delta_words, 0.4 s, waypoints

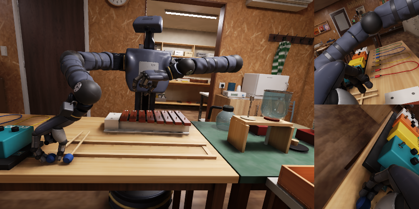R -297 266 408, 0 100 -1, -99 0 -14, 21, tips 15 28 124, 24 64 125, 7 64 125, -10 41 61, -21 40 55. L -66 86 681, -50 85 18, 84 42 33, 37, tips 15 -21 124, 24 -73 126, 6 -73 126, -10 -40 66, -22 -39 59. Camera 287, 1 21 98, 100 -7 0

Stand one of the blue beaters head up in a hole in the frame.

R up 17 close 15t500506499i499498500m500497499r500501498l500501499 L right 0 open 1t500500500m500500500r500500500l500500500
